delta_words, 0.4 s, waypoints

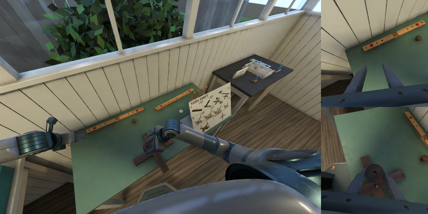R -75 688 258, -50 87 -2, -4 0 100, 55. L -473 608 285, -11 87 49, 98 0 21, 51. Base. Head -16 50. Camera 807, 0 76 65, 100 0 0

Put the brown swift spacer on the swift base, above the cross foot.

R right 38 down 8 away 18 tipaway 0 close 10 L right 0 B500500500
